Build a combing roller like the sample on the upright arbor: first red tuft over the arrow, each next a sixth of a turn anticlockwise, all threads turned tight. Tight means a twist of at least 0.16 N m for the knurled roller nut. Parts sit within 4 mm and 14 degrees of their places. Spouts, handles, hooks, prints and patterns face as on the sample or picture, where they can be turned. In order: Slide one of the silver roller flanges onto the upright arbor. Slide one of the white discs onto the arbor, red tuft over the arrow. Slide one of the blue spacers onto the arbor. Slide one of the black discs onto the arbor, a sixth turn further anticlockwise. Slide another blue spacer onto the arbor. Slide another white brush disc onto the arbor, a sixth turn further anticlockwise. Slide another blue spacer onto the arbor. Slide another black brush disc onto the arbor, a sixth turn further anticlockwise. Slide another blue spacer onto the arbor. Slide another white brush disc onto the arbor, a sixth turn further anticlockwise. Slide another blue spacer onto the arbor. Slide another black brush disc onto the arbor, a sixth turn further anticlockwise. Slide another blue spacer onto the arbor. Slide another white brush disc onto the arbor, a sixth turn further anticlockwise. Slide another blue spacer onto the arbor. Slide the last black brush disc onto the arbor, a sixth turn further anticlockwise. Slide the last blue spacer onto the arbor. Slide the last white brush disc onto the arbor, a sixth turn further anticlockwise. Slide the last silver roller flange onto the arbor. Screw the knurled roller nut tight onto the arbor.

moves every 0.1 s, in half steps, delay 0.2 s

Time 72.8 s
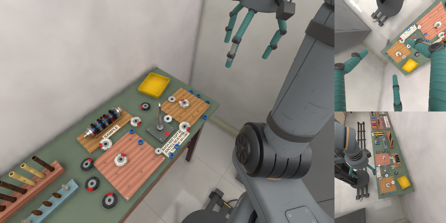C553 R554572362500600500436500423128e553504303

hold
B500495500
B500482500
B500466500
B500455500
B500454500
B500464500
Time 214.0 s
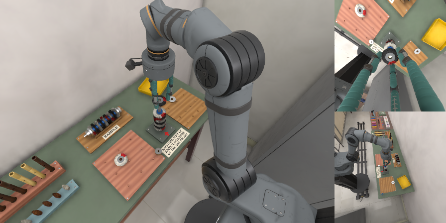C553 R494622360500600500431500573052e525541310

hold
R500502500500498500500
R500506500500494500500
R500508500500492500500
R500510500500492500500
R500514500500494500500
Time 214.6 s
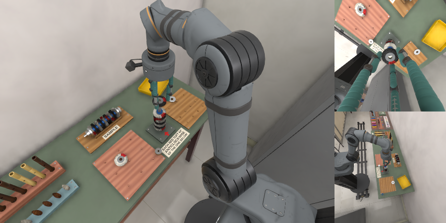C553 R494623360500600500429500571052e525541311

R500522500
R500526500500498500500
R500530500
R500534500
R500538500
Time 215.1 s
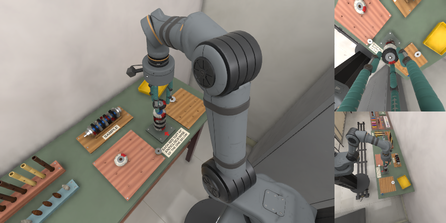C553 R494629360500600500427500568052e525542311

R500532500
R500524500500500500513
R500514500
R501506502
hold
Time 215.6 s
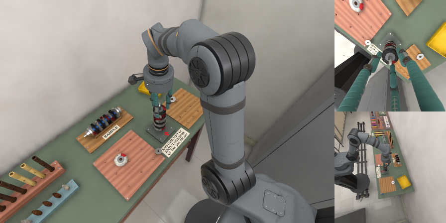C553 R494637360500600499427501568058e523543313

hold
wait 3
R500484500
R503470501
R516466510500498500500
R532474521497496499500
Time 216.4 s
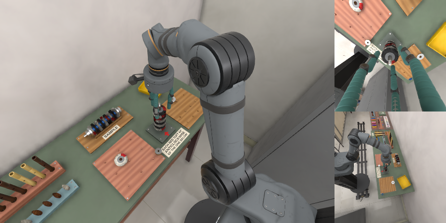C553 R494634360500600499427501568065e524543312

R554494539496494499500
R571518553494494500500
R579532559494492500500
R579536559494492500500
R578538555496492499500
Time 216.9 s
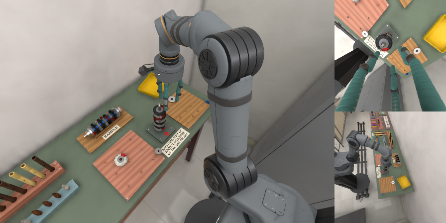C553 R507633370501600496424503564065e531544322

R578540555496492499500
R578542555496492501500
R578542555496494501500
R578544555496494499500
R576544554496492499500
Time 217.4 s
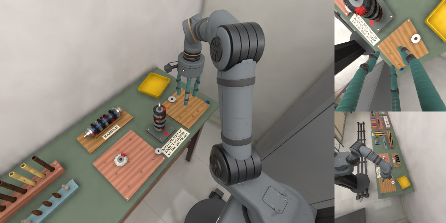C553 R526642383501600491419506558065e538549336

R575546552496492501500
R575548552498492501500
R575550552498492501500
R570550549496492501500
R559550542496494501500
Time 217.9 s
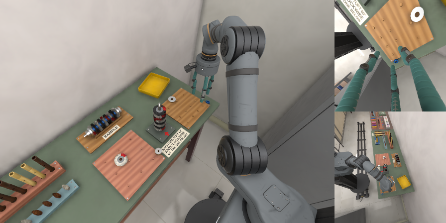C553 R547655398501599486415508552065e550560353

R548546533498494501476
R529534518
R513524507502498499500
R503512501
hold
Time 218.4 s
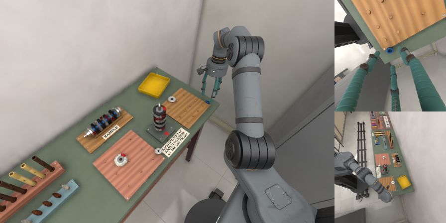C553 R562668408501599483412509547065e561573366

hold
hold
hold
hold
R501508497
